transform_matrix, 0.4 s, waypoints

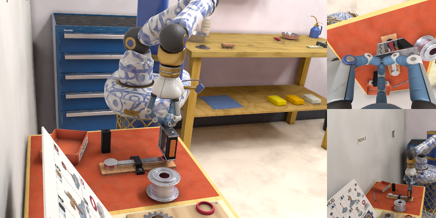R 483 212 116, 1 0 -100, 97 -23 1, 4, tips 0 -10 131, 10 6 131, -7 4 131. Base. Camera 1397 366 555, -91 -16 -39, -21 97 9
matrix: 0.228 0.974 0.010 0.483 0.974 -0.228 0.003 0.212 0.005 0.009 -1.000 0.116; gripper: 0.004; thumb: 0.000 -0.010 0.131; index: 0.010 0.006 0.131; middle: -0.007 0.004 0.131
base: 0.000 0.000 0.000

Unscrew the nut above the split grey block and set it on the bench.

matrix: -0.634 0.773 0.007 0.483 0.773 0.634 0.001 0.214 -0.003 0.006 -1.000 0.115; gripper: 0.000; thumb: 0.000 -0.005 0.129; index: 0.004 0.000 0.127; middle: 0.000 0.001 0.126
